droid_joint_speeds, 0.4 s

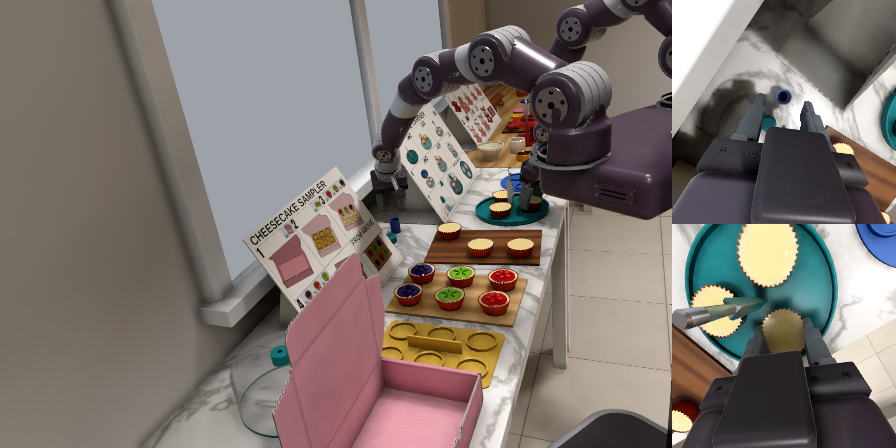R joints -6 36 65 67 -3 -6 3, 459 -149 34, 29 3 -96, 10 -99 0, 50. L joints 6 63 28 49 43 24 -74, 653 192 100, 40 -24 -88, -50 -86 0, 52. Torso joints 820. Base. Camera -563 995 686, 82 -42 -39, -51 -84 -17

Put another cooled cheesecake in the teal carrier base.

[0.00, 0.01, 0.00, -0.01, 0.00, 0.01, 0.00, 0.26, 0.00, 0.00, 0.00, 0.00, 0.00, 0.00, 0.00, 0.45, 0.000, 0.000, 0.000, 0.000]
